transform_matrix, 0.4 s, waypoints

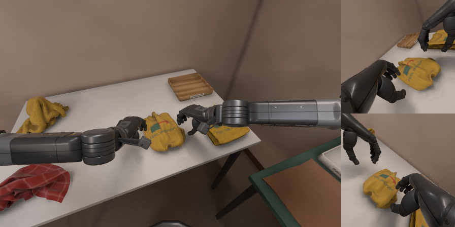R 474 -59 890, 6 24 -97, 78 60 20, 43, tips 15 18 124, 21 75 125, 4 76 125, -13 76 121, -27 78 109. L 433 109 890, 21 -17 -96, -97 9 -23, 43, tips 15 -18 124, 21 -76 125, 4 -76 125, -13 -76 122, -28 -79 109. Base. Head 0 42. Camera 112 0 1346, 69 0 -72, 0 -100 0
right matrix: -0.625 0.778 0.064 0.474 0.766 0.595 0.243 -0.059 0.151 0.201 -0.968 0.890; gripper: 0.043; thumb: 0.015 0.018 0.124; index: 0.021 0.075 0.125; middle: 0.004 0.076 0.125; ring: -0.013 0.076 0.121; little: -0.027 0.078 0.109
left matrix: -0.122 -0.969 0.213 0.433 -0.981 0.086 -0.173 0.109 0.150 -0.230 -0.962 0.890; gripper: 0.043; thumb: 0.015 -0.018 0.124; index: 0.021 -0.076 0.125; middle: 0.004 -0.076 0.125; ring: -0.013 -0.076 0.122; little: -0.028 -0.079 0.109
base: 0.000 0.000 0.000
head: 0.000 0.732

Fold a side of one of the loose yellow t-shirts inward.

right matrix: -0.586 0.807 0.075 0.465 0.792 0.550 0.263 -0.035 0.171 0.213 -0.962 0.846; ring: -0.013 0.077 0.122
left matrix: -0.073 -0.970 0.233 0.432 -0.983 0.030 -0.183 0.070 0.170 -0.243 -0.955 0.840; ring: -0.013 -0.076 0.121
head: -0.003 0.731
